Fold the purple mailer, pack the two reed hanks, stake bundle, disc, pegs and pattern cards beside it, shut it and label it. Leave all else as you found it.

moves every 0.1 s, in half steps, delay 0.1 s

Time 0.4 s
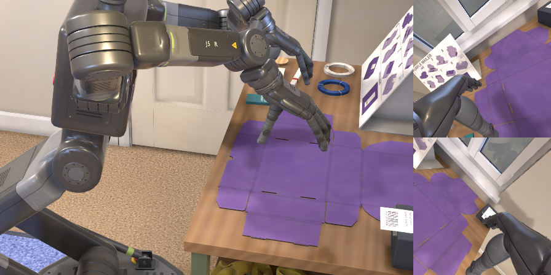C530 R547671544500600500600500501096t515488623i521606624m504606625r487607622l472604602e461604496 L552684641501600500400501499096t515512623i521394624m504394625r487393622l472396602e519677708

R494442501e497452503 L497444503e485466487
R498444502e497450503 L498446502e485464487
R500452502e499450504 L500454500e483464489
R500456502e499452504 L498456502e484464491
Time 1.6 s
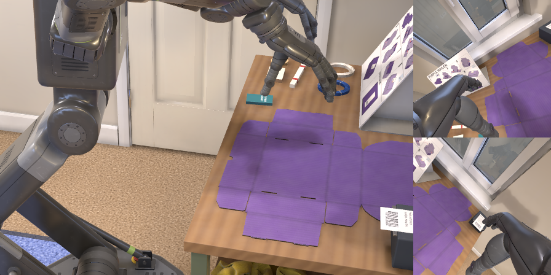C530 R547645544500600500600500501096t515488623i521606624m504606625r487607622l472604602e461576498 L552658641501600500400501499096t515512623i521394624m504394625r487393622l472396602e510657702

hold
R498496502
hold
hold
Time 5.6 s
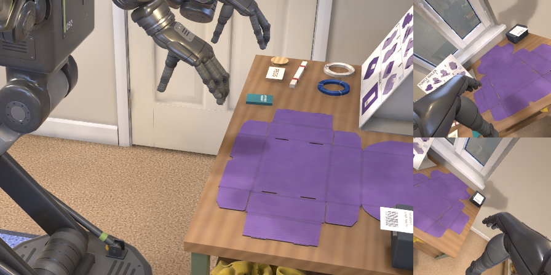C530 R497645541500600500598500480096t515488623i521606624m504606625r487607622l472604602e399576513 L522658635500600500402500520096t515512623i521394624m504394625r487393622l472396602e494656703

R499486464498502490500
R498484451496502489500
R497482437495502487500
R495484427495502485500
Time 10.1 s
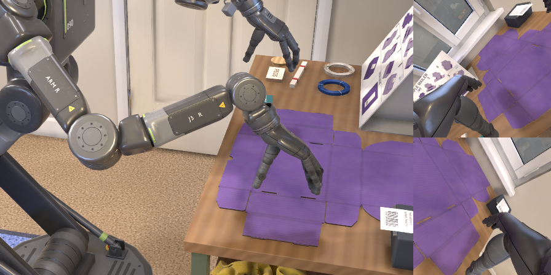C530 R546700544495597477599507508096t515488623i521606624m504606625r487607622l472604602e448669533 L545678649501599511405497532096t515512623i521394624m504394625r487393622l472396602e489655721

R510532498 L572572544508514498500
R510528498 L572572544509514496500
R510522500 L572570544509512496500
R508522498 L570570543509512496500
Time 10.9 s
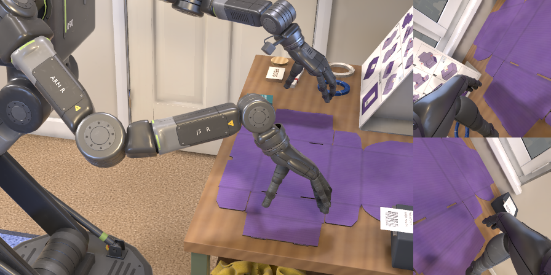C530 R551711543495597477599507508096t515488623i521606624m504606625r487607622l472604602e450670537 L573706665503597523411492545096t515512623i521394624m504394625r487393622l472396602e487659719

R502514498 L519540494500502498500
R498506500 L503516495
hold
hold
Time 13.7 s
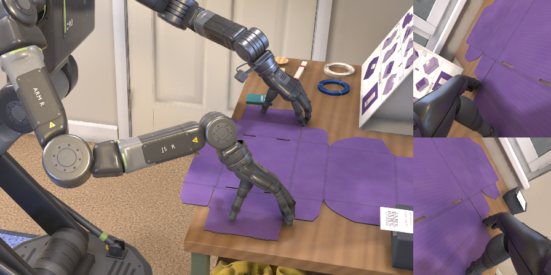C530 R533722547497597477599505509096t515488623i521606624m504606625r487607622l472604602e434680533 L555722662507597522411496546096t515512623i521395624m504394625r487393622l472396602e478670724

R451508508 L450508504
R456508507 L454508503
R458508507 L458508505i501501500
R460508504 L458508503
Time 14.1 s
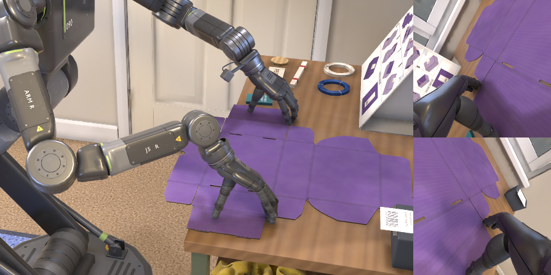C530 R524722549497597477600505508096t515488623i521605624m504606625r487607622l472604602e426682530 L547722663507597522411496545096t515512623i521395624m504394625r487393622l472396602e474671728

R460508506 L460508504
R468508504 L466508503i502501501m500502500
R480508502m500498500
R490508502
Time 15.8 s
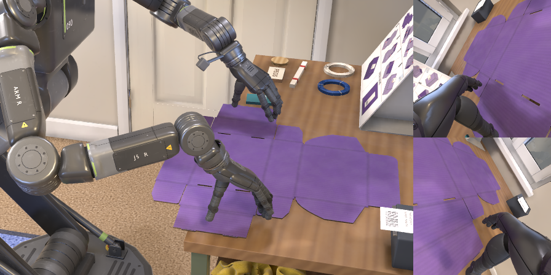C530 R522716541500599488594505534096t515488623i521606624m504606625r487607622l472604602e421675521 L534713650512598515420501560096t515512623i521394624m504394625r487393622l472396602e472672730

R510510457518464498500 L443496422488530492500
R508510460518464498500 L445496423488530492500
R508508462518464496500 L447498423489530494500
R508508462516464497500 L450504427489528494500
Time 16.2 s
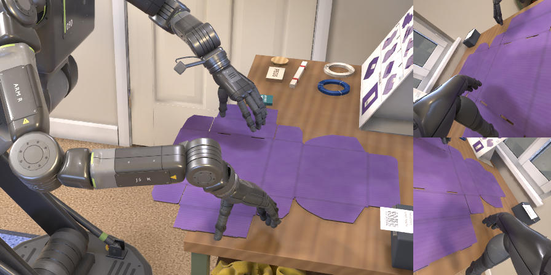C530 R524718532502600500583498556096t515488623i521606624m504606625r487607622l472604602e425672519 L523712634520598503435511575096t515512623i521394624m504394625r487393622l472396602e472675726

R507508464516466499500 L459516429491520496500
R506508468516468499500 L470530433
R502504481510478498500 L482528453
R497500495504490499500 L491514477
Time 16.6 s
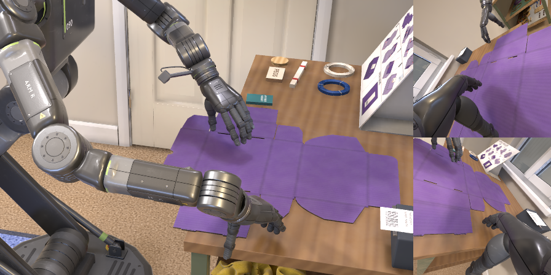C530 R527720524501599513567490574096t515488623i521606624m504606625r487607622l472604602e436668523 L516715619522597495446517583096t515512623i521394624m504394625r487393622l472396602e471680718

hold
hold
hold
hold
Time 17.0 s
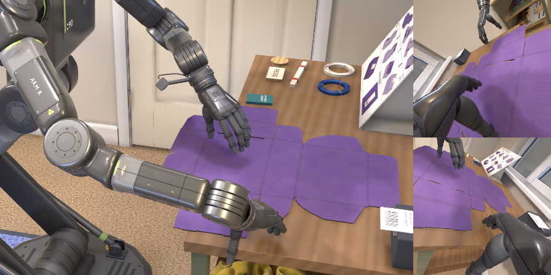C530 R527720523501599515563488576096t515488623i521606624m504606625r487607622l472604602e440666524 L515716616522597495446517582096t515512623i521394624m504394625r487393622l472396602e471682716

hold
R493500506500500498500 L497504505
L495504505
hold
hold
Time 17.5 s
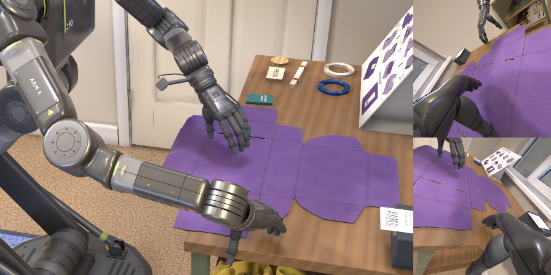C530 R527721523501599515563488577096t515488623i521606624m504606625r487607622l472604602e439667524 L515716616522597495446517582096t515512623i521394624m504394625r487393622l472396602e471682716

hold
Rt501500500i500501500
Rt520512503i501508497m500504499r500501500
Rt550542496i502519490m500514497r499509497l499502499
Rt559571477i504531479m500528492r498516493l495508495
Rt534589458i504529477m500536484r496530483l491514489
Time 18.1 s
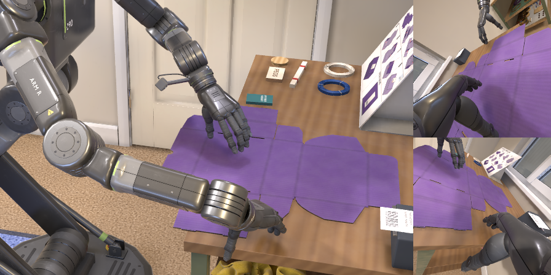C530 R527720523501599515563488577096t538500625i522613621m504611625r487609621l472605602e439667524 L515716616522597495446517582096t515512623i521394624m504394625r487393622l472396602e471682716

Rt497577456i504521480m500531481r496523485l490515486
Rt479548472i502509490m500514489r497519484l493509490
Ri501506494m500508492r499510490
Rt489508496l498503496
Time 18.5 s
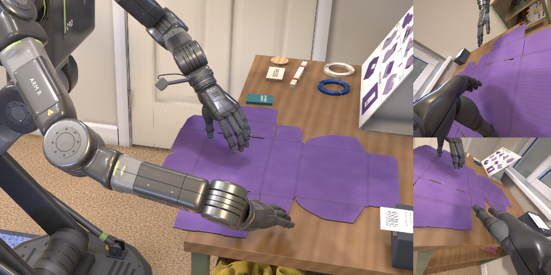C530 R527720523501599515563488577034t567596578i526640601m504650606r483639604l462619590e439667524 L515716616522597495446517582096t515512623i521394624m504394625r487393622l472396602e471682716

R493502507t494503499r500502498 L496504501
R494516511i500501498 L494514501
R495530515500500500500 L492524500
R493536516l500503497 L491530498
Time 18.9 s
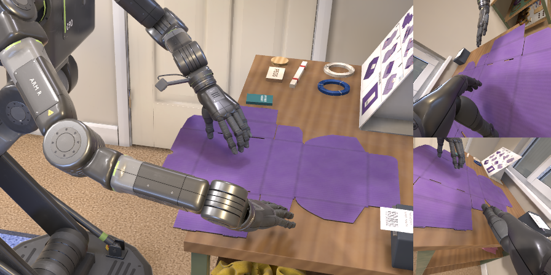C530 R527722524501599515563488577030t555604575i527644597m504653602r483645598l460620589e439667524 L515717616522597495446517582096t515512623i521394624m504394625r487393622l472396602e470682716

R493534518 L493528497
R495528526 L494524499
R497518533i500500501l500502497 L494522501
R500508539l499502497
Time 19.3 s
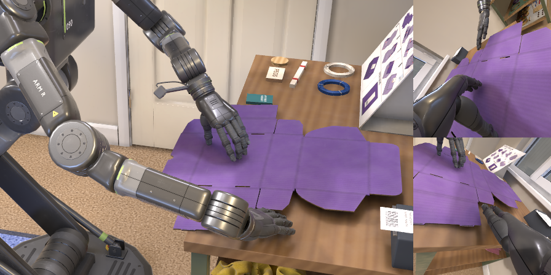C530 R528729527501599515563488577030t555604575i527644596m504653602r483645598l460622587e441669527 L514722615522597495446517583096t513513623i521394624m504394625r487393622l472396602e469684715

R503502544 Lt503498501
R503500546500500500500 L496514503t504498501
R503500544i500497503 L496514503498500502500
R501498533l500501498 L498516502500500508500t505497501
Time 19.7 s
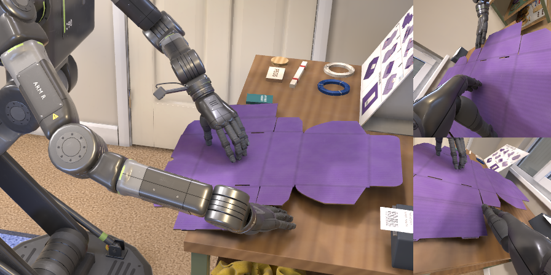C530 R529730535501599515563488577030t555604575i527643597m504653602r483645598l460622587e440672529 L514722615522597495446517582096t513514622i521394624m504394625r487393622l472396602e469684715

R498496519l500502497 L498518502501500516500m501499500
R493496507i500501498 L500520502504500522500t506496502
R492494502i501502497 L500520502505500525500t507496502
R492490502i501503496 L500522502503500526500t507495502
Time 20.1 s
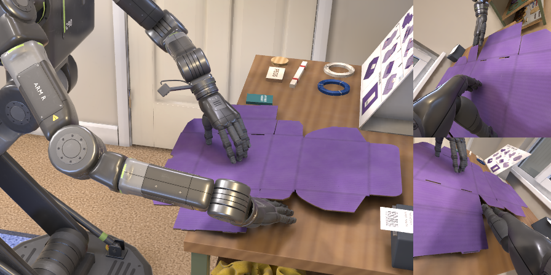C530 R529730539501599515563488577028t555604575i526640600m504653602r483645598l460622587e440673530 L514722615514599496445511583096t513514622i521394624m504394625r487393622l472396602e471683713

R493480506i501503496 L498522502503500524500t507495502
R496466519i501504496 Lt507494502
R499456533 L493522504502498508500m500498501
R503456546i500501498
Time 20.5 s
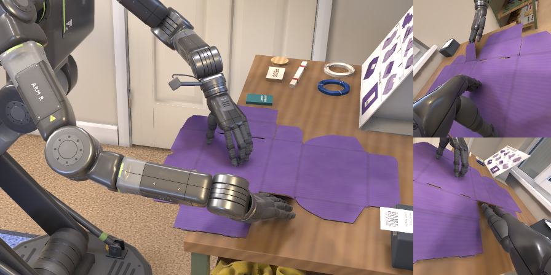C530 R529726540501599515563488577030t555604575i527644596m504653602r483645598l460622587e438673529 L515722615501600498444503583096t517513623i521394624m504394624r487393622l472396602e475680712

R505466554i500501498 Lm500498502
R507480562 L493522504505500505500
R507496566i501502498 Lt503495502
R507514566i501502498
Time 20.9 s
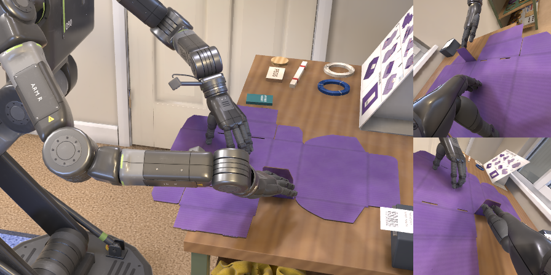C530 R530719550501599514563488577030t555604575i526644596m504653602r483645598l460622587e437674529 L515722615501600497444503583096t517512623i521394624m504394625r487393622l472396602e475680712

R508528560i501500501e534504536 Lt502496501
R507542552i500498502m501501499
R504546538
R499540527i499499501m502501499 Lt502496501m500497501
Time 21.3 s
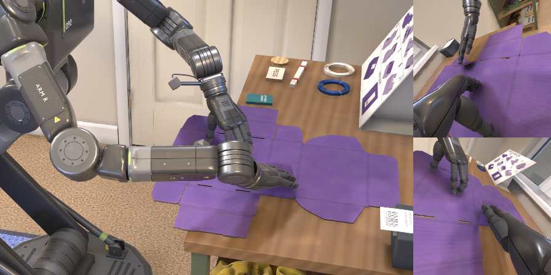C530 R532724562501599515563488577030t555604575i527645595m503653602r483645598l460622587e439677533 L515722615501600497444503583096t516512623i521394624m504394625r487393622l472396602e474680712

R499524513m502501499 Lt501496501
R498498502m502500500
R496474493m501499500
R494448483
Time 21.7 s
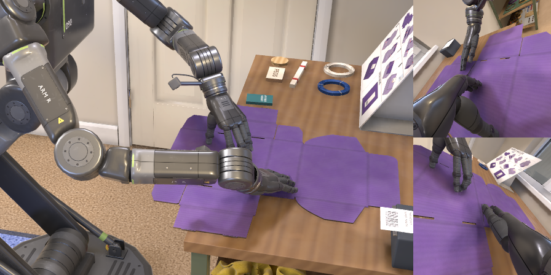C530 R533729565501599515563488577031t555604575i526644596m505655601r483645598l460622587e440678536 L515722615501600497444503583096t516512623i521394624m504394625r487393622l472396602e474680712

R493430475 Lt501495501
R490414463m500499501
R490416459m499500501 Lt501496500
R492448471500500500500
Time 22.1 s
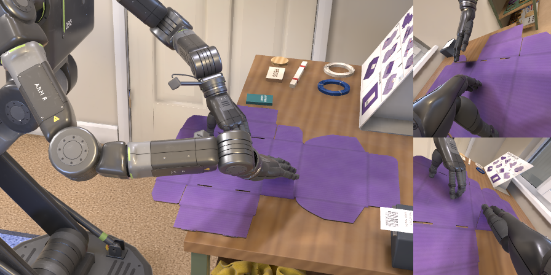C530 R532715561501599515563488577030t555604575i526644596m505653601r483645598l460622587e439675531 L514722615501600497444503583096t516512623i521394624m504394625r487393622l472396602e474680712

R496480489
Lt501496501m500498501
hold
Lt500496501
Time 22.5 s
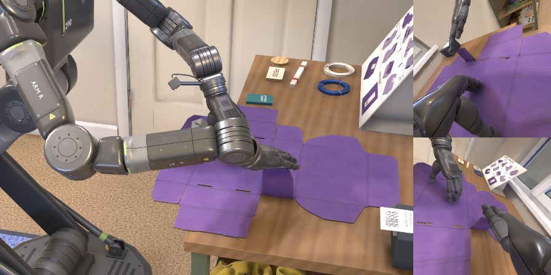C530 R531708557502599515563488577030t555604575i526644596m504654602r483645598l460622586e438672528 L514722615501600497444503583096t516511622i521394624m504393625r487393622l472396602e474680712

R498502500 Lm500497501
R491500498 L495522503
R458486486499502496500 L495510503
R419472472498504492500 L495498503e520486486
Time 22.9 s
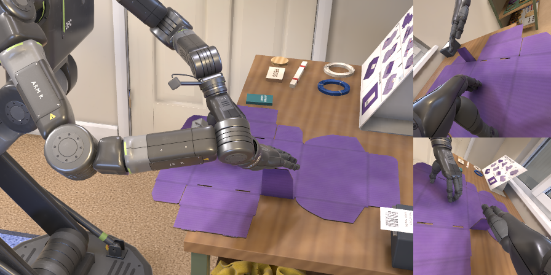C530 R531708557501599515563488577030t555604575i526644596m504654602r483645598l460622586e438672528 L514722615501600497444503583096t516511622i521394624m504394625r487393622l472396602e474680712

R397462464498504490500 L498490500505506505500
R391462465498504490500 L502484498503514504500t499502501
R394474481498504492500 L509486496500522500500t499504500m500501499
R398492501499504494500 L514494497500530500500t499504500m500502499
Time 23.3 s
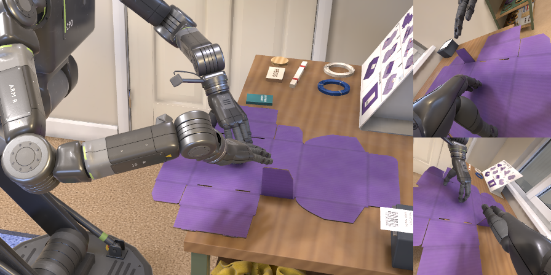C530 R514702550508599513564485576030t555604575i526644596m504654602r483645598l460622586e418672517 L515720614499600499447501585096t516508623i521394624m504391626r487393622l472396602e477678712

R404518528502506498500e425492483 L518498496500534498500m500502499
R408538548504506497500 L519498494498536498500t500501500
R410548559504504497500 L517500494498536498500
R411548561504504497500 L515500495498536498500
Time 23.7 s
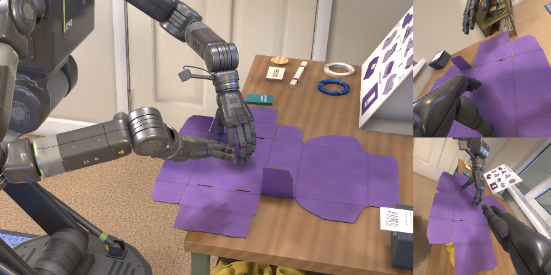C530 R495703554512598513566483573030t555604575i526644596m504654602r483645598l460622586e397668511 L518719613499600498468501595096t515512623i521394624m504393625r487393622l472396602e481673711

R411548561502506498500 L515498495498536498500
R409550562502506500500 L515498493498534498500
R407550562504504499500 L513502495498528498500
R409550562504504497500e443522530 L508510498498520498500
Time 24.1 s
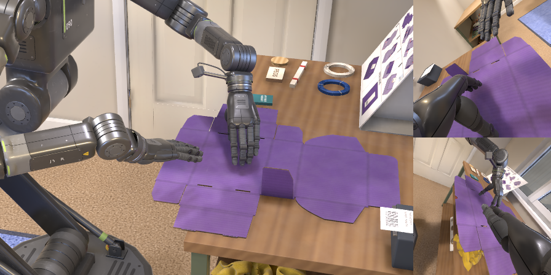C530 R477713567514598514568480570030t555604575i526644596m504654602r483645598l460622586e381667512 L522719612500600497492503600096t515512623i521394624m504393625r487393622l472396602e485670707

R409550564504504497500e441528541 L502516502500510500500
R411552563504504497500 L498520502
R418556560502504498500 L496522503
R432568555502504498500 L496524503
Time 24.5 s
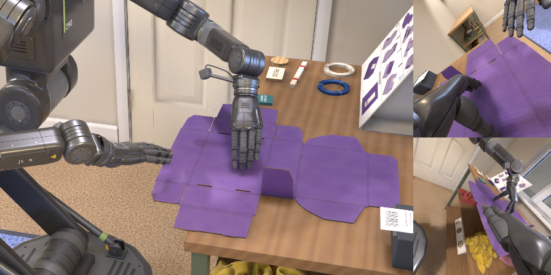C530 R460722579517597516570477568030t555604575i526644596m504654602r483645598l460622586e366668518 L524721611500600497501503600096t515512623i521394624m504393625r487393622l472396602e486670705

R455582548 L496524503
R479592537 L497530505
R501580524 L497532505
R517558513 L497534507t500497501
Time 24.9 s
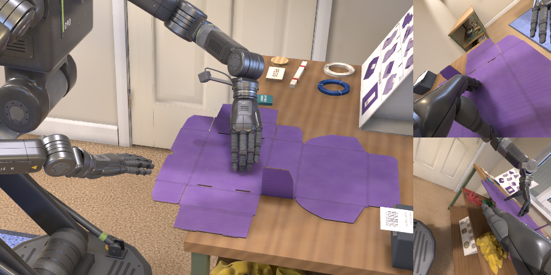C530 R450738589518597517571475566030t555604575i526644596m504654602r483645598l460622586e358675529 L524722610500600496501504600096t515515622i521394624m504395625r487393622l472396602e485671704

R530534508500504502500
R538516508500510502500 Lt499495502m499497501
R543504512500512500500 Lt499494502m498496501
R544498513500512500500 Lt498493502
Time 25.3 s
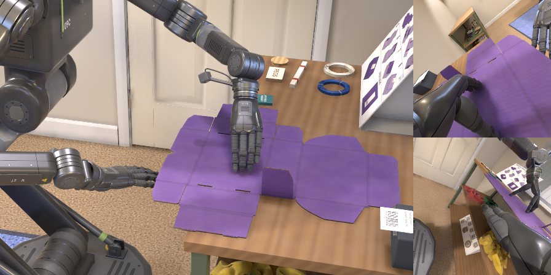C530 R455746591518597516573476564030t555604575i526644596m504654602r483645598l460622586e362682534 L524723610501600496501504600096t516516622i521394624m505396624r487393622l472396602e485671703

R533482512500512500500e514540548 Lt498493502m498495501
R518466510500512500500 Lt498492502
R504450509500510500500 Lt498491503m497494502
R501438506498508498500
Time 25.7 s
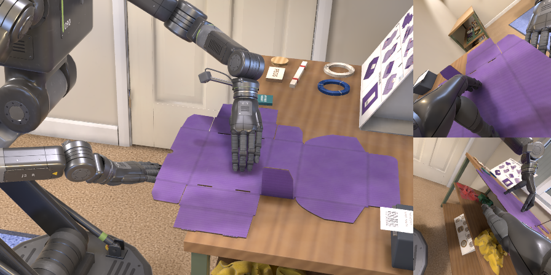C530 R462743593519597515578476558030t555604575i526644596m504654602r483644598l460622586e362688543 L524723610501600496501504600096t516515622i521394624m505396625r487393622l472396602e485671703

R505432505498506500500r500501498 Lt498491503m497494501
R515432503498508500500r499502497l500501498 Lt498491503
R529436500498508502500r499503496 Lm497495500
R540440498496508503500r499503497 Lt498491502
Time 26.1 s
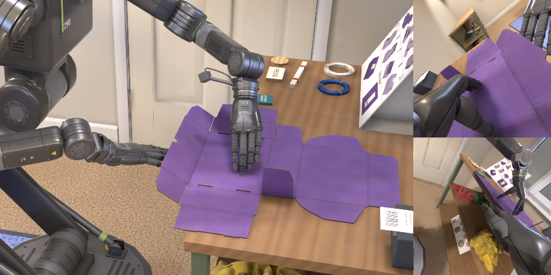C530 R463730594518597513581478554030t555604575i526644596m504654602r483642600l461621588e360690547 L524722610501600495501505600096t516514623i521394624m504394626r487393622l472396602e485671704

R552450493496506503500r499504496l499503495 Lm498495500
R559458490495504503500r498505494l498504493
R565474489495502505500l498504493 Lt498490503m500499500
R567488488495500507500r496506493l498504493e609528502 Lm501500500
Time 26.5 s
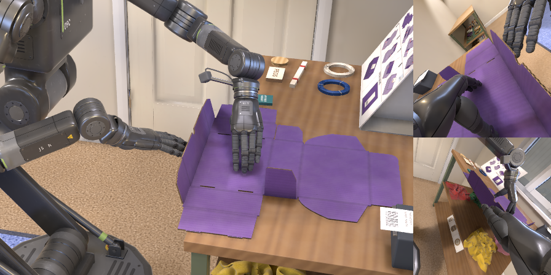C530 R472721593515598509584483551030t555604575i526644596m504654602r485640602l461620589e372696549 L524722610501600496501504600096t515513622i521394624m502390625r487393622l472396602e485671703

R563504487495500507500r495508491l499502497 Lm501501501
R553512489495500507500r495507492l500499500 Lm502502501
R531512494r494505494 Lm502503501
R508506498l501500500
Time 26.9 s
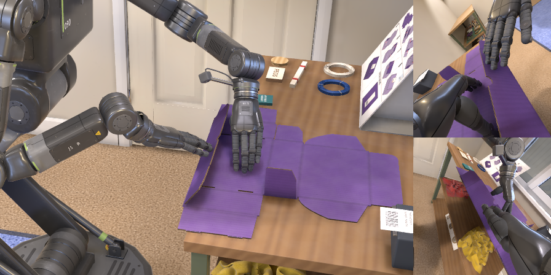C530 R484720591510599506585488552030t555604575i526644596m504654602r484647595l460621588e388699550 L524723610501600496500504600096t515513623i521394624m502390625r487393622l472396602e485671703

R478494502502502498500l500503496 Lt498490503m502504501
R455488507503502493500r496501498 Lm502505502
R435496513504500491500r496500499
R427512513507500493500r497500500l499503496 Lt497489503m503506502
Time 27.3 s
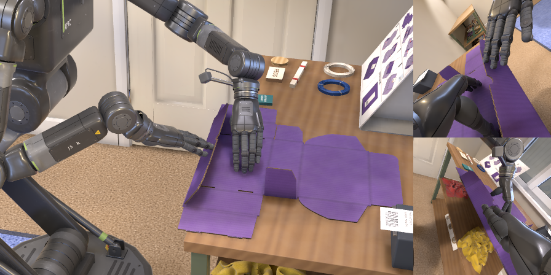C530 R481718591512599507585486551030t555604575i526644596m504654602r481649592l461620589e384699549 L524723610501600496500504600096t515513623i521394624m503390624r487393622l472396602e485671703

R426526509507500493500r498499500 Lm503507502
R429538500505498495500r499498502 Lm503508502
R434548487504496497500r500496505
R444552475502496500500r500493509 Lm503509502
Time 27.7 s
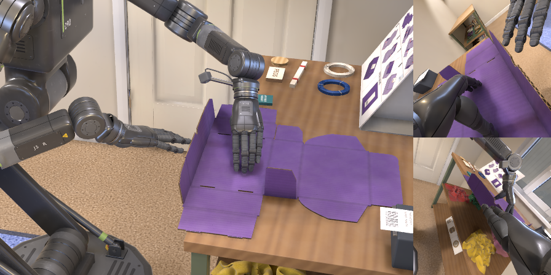C530 R467721593519598511583478552030t555604575i526644596m504654602r480652587l461620588e365692548 L524723610501600496500504600096t515513623i521394624m503390625r487393622l472396602e485671703

R465540479r499491512e485480479 Lm503510502
R483524487499500504500r497490513e507502494 Lt498488503m504511502
hold
Rr501500501 Lt497487503m504511502
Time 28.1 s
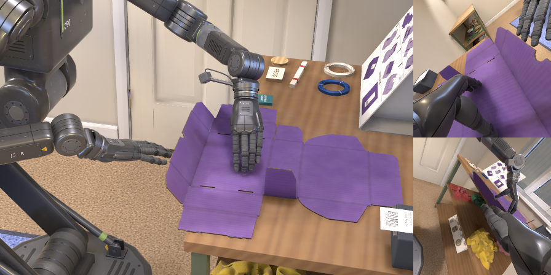C530 R460727590520597512581476553030t555604575i526644596m504654602r481645597l461621588e356685544 L524723610501600496500504600096t515514622i521394624m503391625r487393622l472396602e485671703

Lm503511502
Rr501501499 Lm503512503
Lt497486504
R498506502 Lt497485504m503513503
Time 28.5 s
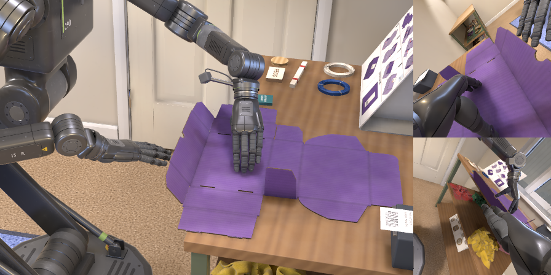C530 R460727590519597512582477553030t555604575i526644596m504654602r482644598l461621588e356686544 L525723610501600496500504600096t515514622i521394624m504391625r487393622l472396602e486671703

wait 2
Lt497485504m502514502
hold
R498502500
R498502482498492502500 Lt497484504m502514502
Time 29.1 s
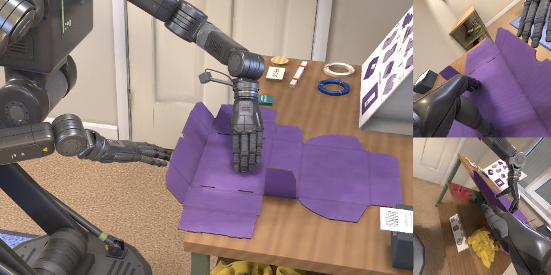C530 R460728590519597512582477553030t555604575i526644596m504654602r482644598l461621588e356686544 L524723610501600496500504600096t515513622i521394624m504392625r487393622l472396602e485671703

R498504451495480505500 Lm502514502
R501504424491472508500 Lm502515502
R501502414491468508500
R501502414491468508500e569432400
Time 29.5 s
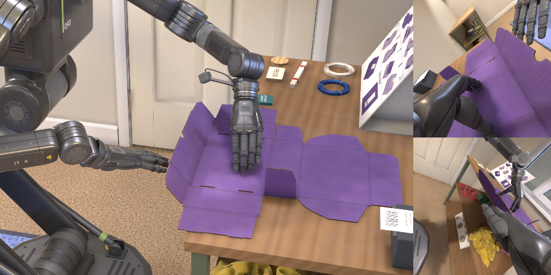C530 R459728580514598511574483565030t555604575i526644596m504654602r482644598l461621588e362679530 L524723610501600496500504600096t515513623i521394624m505393625r487393622l472396602e485671703

R501502414492468510500e564440424 Lm501514503
R501502416492468510500 Lt497483504
R502500418491468508500
R508496429493474507500 Lt497483503
